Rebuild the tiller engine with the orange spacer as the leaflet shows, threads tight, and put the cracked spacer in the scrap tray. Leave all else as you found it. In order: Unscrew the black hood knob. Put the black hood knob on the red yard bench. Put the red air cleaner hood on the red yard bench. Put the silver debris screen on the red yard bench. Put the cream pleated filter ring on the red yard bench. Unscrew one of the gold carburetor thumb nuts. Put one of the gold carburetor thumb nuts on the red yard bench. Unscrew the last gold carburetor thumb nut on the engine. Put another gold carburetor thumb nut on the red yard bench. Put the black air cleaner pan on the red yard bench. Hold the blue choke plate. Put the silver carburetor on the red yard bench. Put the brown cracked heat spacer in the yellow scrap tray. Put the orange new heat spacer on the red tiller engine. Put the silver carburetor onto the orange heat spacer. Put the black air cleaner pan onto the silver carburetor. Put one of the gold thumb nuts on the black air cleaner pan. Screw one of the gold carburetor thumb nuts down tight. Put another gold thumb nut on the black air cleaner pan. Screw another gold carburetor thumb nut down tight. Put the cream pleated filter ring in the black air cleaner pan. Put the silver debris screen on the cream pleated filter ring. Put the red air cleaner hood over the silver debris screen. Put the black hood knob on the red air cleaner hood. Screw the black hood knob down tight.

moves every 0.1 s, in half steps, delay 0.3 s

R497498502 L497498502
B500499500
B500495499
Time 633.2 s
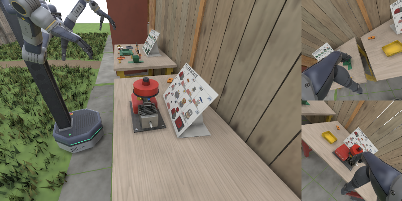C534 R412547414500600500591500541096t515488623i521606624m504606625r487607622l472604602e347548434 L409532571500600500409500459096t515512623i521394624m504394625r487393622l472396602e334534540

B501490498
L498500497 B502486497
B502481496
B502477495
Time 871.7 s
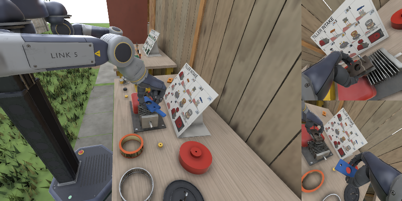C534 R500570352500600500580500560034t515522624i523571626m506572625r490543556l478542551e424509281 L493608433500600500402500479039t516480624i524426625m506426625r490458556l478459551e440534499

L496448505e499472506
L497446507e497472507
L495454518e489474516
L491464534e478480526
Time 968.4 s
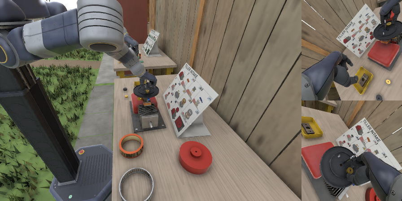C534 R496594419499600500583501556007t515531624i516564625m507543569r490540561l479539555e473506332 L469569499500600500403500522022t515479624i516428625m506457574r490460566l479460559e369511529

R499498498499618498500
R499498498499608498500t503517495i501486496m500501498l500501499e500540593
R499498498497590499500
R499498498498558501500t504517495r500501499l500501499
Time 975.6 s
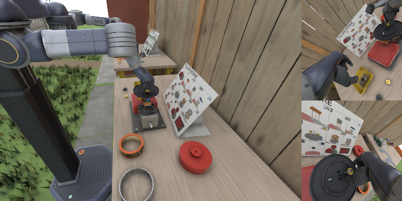C534 R496595419500600500588500453014t515526624i515566625m507544563r490541557l478542552e477519360 L469569499500600500403500522022t515479624i516428625m506457574r490460566l479460559e369511529

R496500498503392501500m500500502r500500501l501499501e480472410
R497498499503406501500t500499500i500501500m500499505r500500503l501498503
R496498500501416502500t501504500i500497500m499499511r500499509l501498507e483466459
R497498499503432501500e486458483
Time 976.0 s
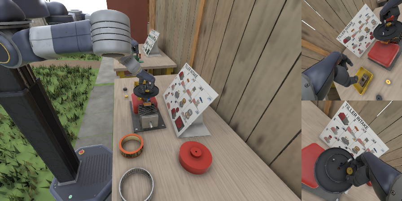C534 R496595419500600499594501535015t515526624i515567625m507544563r490541557l478541552e475512340 L469569499500600500403500522022t515479624i516428625m506457574r490460566l479460559e369511529

R499496498503450501500t500505500i499501500e491458504
R497498499503458501500t500502499i500497499r500500501
R498498501t500507498i501490498m500501498r500500498l500500499
R499498498502512499500t501509497i502488497m500500497r500500497l501500497e502512496
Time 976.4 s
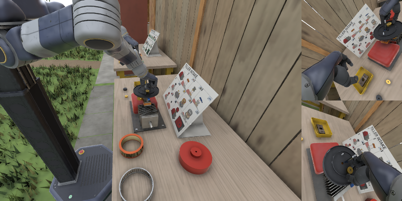C534 R496595418500600499559501580011t515529624i515567625m506543573r490540566l479539559e472504330 L469569499500600500403500522022t515479624i516428625m506457574r490460566l479460559e369511529

R496498498500534500500t501506498i501493498m500500497r500500497e505528492
R496498498500546500500t501509498i501491498m500500497r500500497l501501497e507552486
R497498499500568500500i501490498m500500497r500500497e513576494
R499498498500588500500t502511497i501488497m500500497r500500497l500500498
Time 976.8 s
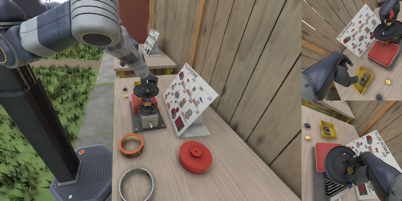C534 R496595419500600500555500583008t515531623i516565625m506543571r490540564l479539557e471502330 L469569499500600500403500522022t515479624i516428625m506457574r490460566l479460559e369511529

R499498498499600498500t503513496i502486496m500500497r500500497l500500498e522546567
R500498500499610498500t503515496i502485496m500500497l500500498e522532593
R502498499499618498500t503515495i502485495m500500497r500501497l500501498e515532609
R501498497497620499500i502487496e508522616
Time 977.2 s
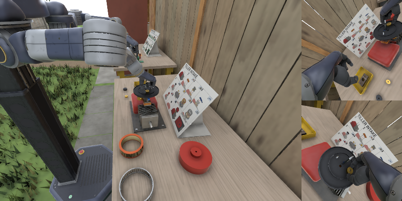C534 R496595419499600500591501542008t514531624i515565625m506543567r490540560l479540554e474515331 L469569499500600500403500522022t515479624i516428625m506457574r490460566l479460559e369511529

R499498498497606499500t502508498i501495498m500501500r500500499
R499498498497588499500t501501500i500501500m500500502r500499502l500499501e495518577
R500498496499540498500t501499500i499502500
R500496496499476498500t502498500i500503500
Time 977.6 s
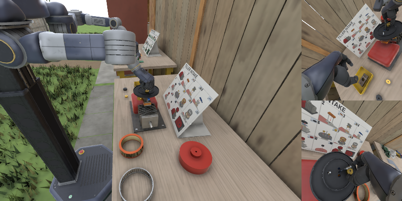C534 R496595419500600501591501458008t514529624i516563625m506543564r490541557l479541552e477522352 L468569499500600500403500522022t515479624i516428625m506457574r490460566l479460559e369511529

R500498496500426500500t501498500i500504500
R498500497500398500500i500502500e502466418
R498498497500386500500i500501500
R498498497498382501500e487468394
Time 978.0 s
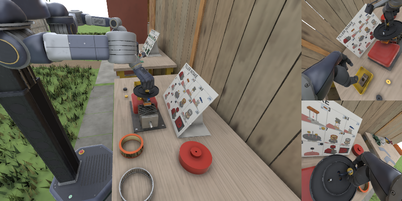C534 R496594419500600500586500449013t515527624i516566625m506543566r490539559l478540553e477523359 L469569499500600500403500522022t515479624i516428625m506457574r490460566l479460559e369511529

R496500498500388500500t500499500i500501500m500500503r500500502l500500502e481470403
R497500499501398502500m500500505l500500504
R497500499501408502500t500504500i499498500m500500507r500501506l501499506e482456457
R499498498503428501500e486442485
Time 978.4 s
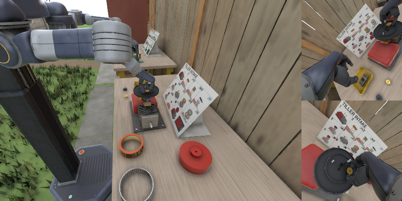C534 R496595419500600499595500531014t515526624i516568625m506543566r490539559l478540553e476516339 L469569499500600500403500522022t515479624i516428625m506457574r490460566l479460559e369511529

R499496498503446501500t500504500i499497500e491448504
R500496500503456501500t501500500i500499500
R502496499502484499500t501505499i501494499m500500499r499500499l500501499
R500498496502518499500t501511497i502488497m500500497r500500497l500500498e501502502
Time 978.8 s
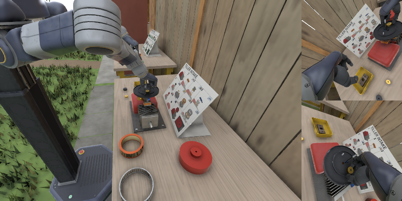C534 R496595419500600499559501581011t515529624i515568625m506543573r491540565l479539559e472507329 L469569499500600500403500522022t515479624i516428625m506457574r490460566l479460559e369511529

R496498498500538500500t501515495i502485495m500500497r500500497l501500497
R497500499500552500500m500500497r500500497l501500497
R499498498500568500500t502514496i502484495m500500497r500500497
R499496498502580499500i502485496m500500497r500500497l500500498e516534540
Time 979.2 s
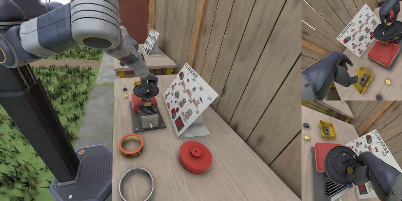C534 R496595419500600500557500582007t515532624i515566625m506543571r490540564l479539558e471503329 L469569499500600500403500522022t515479624i516428625m506457574r490460566l479460559e369511529

R499498498501594497500m500500497r500500497l500500498
R499498498500608500500i502486496m500500497l500500498e520528590
R501498497500616500500t503516495m500500497r500501497l500501498
R502498499497618499500e507534610
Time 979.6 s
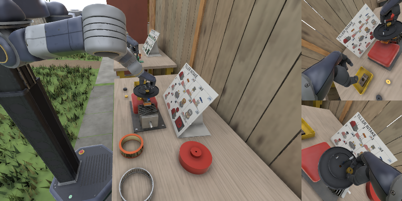C534 R496595419500600500591500542007t515531624i515564625m506543568r490540560l479539555e474510333 L469569499500600500403500522022t515479624i516428625m506457574r490460566l479460559e369511529

R501498497497608499500i502488496m500501498l500501498
R500498496500588500500r499501499e496528567
R500498496500558500500
R500498496498526501500
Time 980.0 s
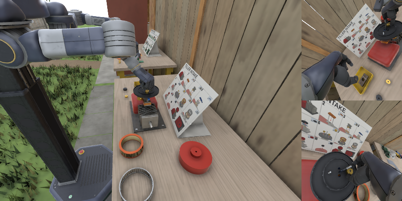C534 R496595419500600500591500458008t514530624i515563625m507543564r491541557l479540552e477517354 L468569499500600500403500522022t515479624i516428625m506457574r490460566l479460559e369511529

Rt505517495m500501499r500502499l500501500
hold
hold
R502498496500498500500t502508498i501494498r500499500
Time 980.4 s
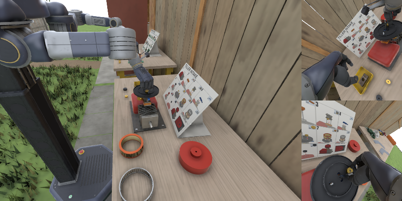C534 R496595419500600500571500429008t514530624i516563625m507544563r490542556l478541551e476522364 L469569499500600500403500522022t515479624i516428625m506457574r490460566l479460559e369511529

R502498496500494500500t499500500i500501500m500499501l500499500
R502498496500478500500t499498500i500502500
R501498497500454500500t500498500i500503500e504482469
R501500497501424502500t500498499i500503500e504470447
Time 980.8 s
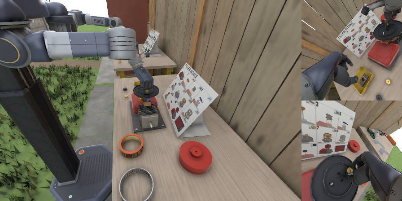C534 R496595419500600500572500430010t515530624i516564625m507545562r490542556l478542551e476522364 L468569499500600500403500522022t515479624i516428625m506457574r490460566l479460559e369511529

R500500496501400502500i500501500
R497500495500386500500e496466401
R495500496500382500500e487466394
R496498498501390502500t500499500m500500502r500499502l501500502e481470408
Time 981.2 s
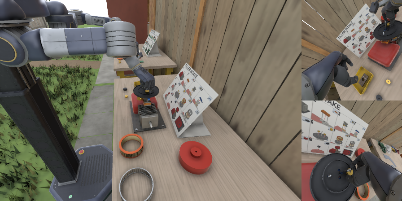C534 R496594419500600500594500467015t515525624i516567625m507544563r490542556l478541551e477518357 L469569499500600500403500522022t515479624i516428625m506457574r490460566l479460559e369511529

R497498499503402501500t500499501i499502501m500500506r500499504l501498503
R497498499503412501500t500500501i499500501m500499510r500499510l501498508e481466453
R497498499503430501500t501504500i500496500
R499496498503446501500t501505500i500495500r500500505e491458504
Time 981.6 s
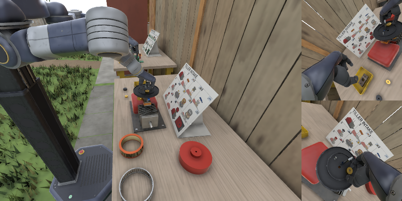C534 R496595419500600499588501548015t514525624i516567625m507544565r490541557l478540552e475511336 L469569499500600500403500522022t515479624i516428625m506457574r490460566l479460559e369511529

R499498498501456502500t500501500i500498500l500501501
R500496500502472499500t500504499i501493498m500501500r500500499l500501499
R497498499502504499500t501510497i502487496m500500497r500500497l501500498e501510494
R495500496501532502500t501513496i502485495l501500497e505526492
